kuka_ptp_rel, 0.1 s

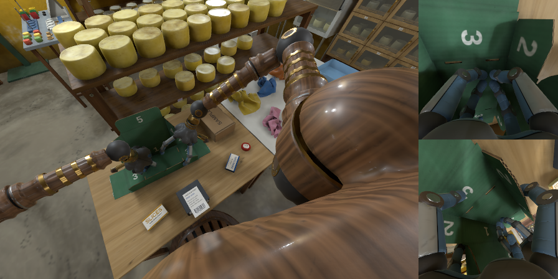R joints 50 92 -129 116 96 -24 -37, 544 -111 63, 1 54 -84, 1 84 54, 148, tips 0 -79 179, 95 -1 177, 0 89 179, -94 -1 178. L joints 43 70 -113 116 51 -69 -53, 575 61 24, 20 -15 -97, 72 70 4, 16, tips 0 18 179, 17 0 178, 0 -18 179, -17 -1 179. Torso joints 373. Base. Camera 93 -38 815, 46 -29 -84, -53 -85 0

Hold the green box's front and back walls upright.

R: PTP_REL {A1 0.01, A2 -0.02, A3 0.02, A4 -0.01, A5 0.06, A6 -0.04, A7 -0.07}
R: GRIP(173.4)
R: SET_thumb({thumb_x 0.0, thumb_y -2.4, thumb_z -0.1})
R: SET_ring({ring_x 1.0, ring_y 0.3, ring_z 0.6})
L: GRIP(16.5)
